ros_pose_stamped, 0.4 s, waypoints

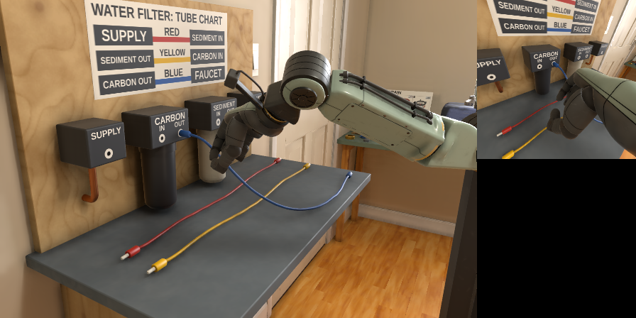R 422 -411 1024, 39 -35 -85, -56 -83 9, 11, tips 22 35 129, 23 78 131, 8 52 89, -13 48 79. Base. Camera 853 164 1251, -63 -73 -29, -76 65 0
pose: {position: {x: 0.4223, y: -0.4110, z: 1.0240}, orientation: {x: 0.923, y: -0.270, z: 0.248, w: 0.119}}
gripper: {position: 0.0113}
thumb: {thumb_x: 0.0219, thumb_y: 0.0349, thumb_z: 0.1289}
index: {index_x: 0.0232, index_y: 0.0781, index_z: 0.1308}
middle: {middle_x: 0.0079, middle_y: 0.0524, middle_z: 0.0893}
ring: {ring_x: -0.0135, ring_y: 0.0482, ring_z: 0.0794}
base: {forward: 0.0000, left: 0.0000, turn_left: 0.000}

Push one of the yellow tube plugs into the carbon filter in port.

pose: {position: {x: 0.4740, y: -0.4029, z: 0.9591}, orientation: {x: 0.966, y: -0.059, z: 0.250, w: 0.039}}
gripper: {position: 0.0112}
thumb: {thumb_x: 0.0221, thumb_y: 0.0347, thumb_z: 0.1289}
index: {index_x: 0.0234, index_y: 0.0782, index_z: 0.1306}
middle: {middle_x: 0.0079, middle_y: 0.0528, middle_z: 0.0889}
ring: {ring_x: -0.0135, ring_y: 0.0488, ring_z: 0.0787}
